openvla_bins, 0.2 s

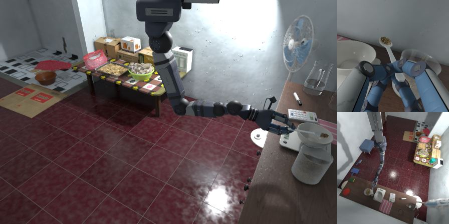R 529 68 967, 90 34 -26, -42 85 -32, 0, tips 0 -3 143, 7 0 145, -4 6 145, -9 -1 145. Base. Camera 1172, 2 -81 -59

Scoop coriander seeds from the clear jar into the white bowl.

140 123 147 131 120 125 0 128 128 128 128 128 128 128 128 128 128 128 128 128 128 128
